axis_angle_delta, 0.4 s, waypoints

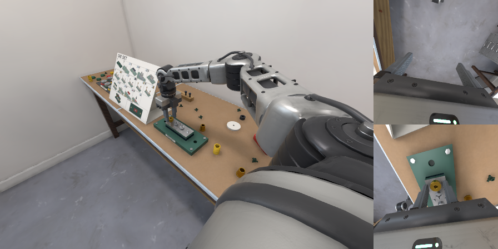R 533 -395 857, 0 0 -100, -1 -100 0, 36. L 449 187 1144, 0 0 -100, 0 100 0, 110. Base. Head -46 40. Camera 99 -61 1266, 53 -55 -64, -72 -70 0

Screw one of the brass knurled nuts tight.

right position: 0.0 0.0 0.0; rotation: 0.00 0.00 1.00 52.2
left position: 0.0 0.0 0.0
base: 0.0 0.0 0.0
head: 0.1 0.0
